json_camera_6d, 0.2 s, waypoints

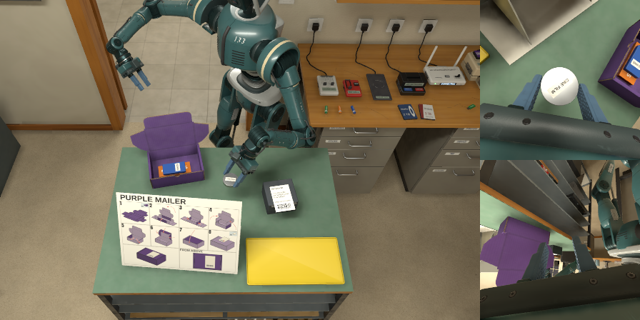R -431 -335 1762, 56 79 26, 42 -53 74, 40. L -32 69 1495, -48 73 48, -56 -68 47, 58. Base. Camera 2269, 2 -59 -81
{"right": {"position": [-0.431, -0.335, 1.762], "rotation": [-0.720, 0.304, 0.624, 0.415, -0.532, 0.738], "gripper": 0.040}, "left": {"position": [-0.032, 0.069, 1.495], "rotation": [-0.676, 0.044, -0.735, -0.559, -0.680, 0.474], "gripper": 0.058}, "base": [0.000, 0.000, 0.000]}

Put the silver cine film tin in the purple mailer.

{"right": {"position": [-0.431, -0.335, 1.763], "rotation": [-0.720, 0.304, 0.624, 0.415, -0.532, 0.738], "gripper": 0.040}, "left": {"position": [-0.074, 0.040, 1.517], "rotation": [-0.715, -0.010, -0.700, -0.481, -0.720, 0.501], "gripper": 0.046}, "base": [0.000, 0.000, 0.000]}
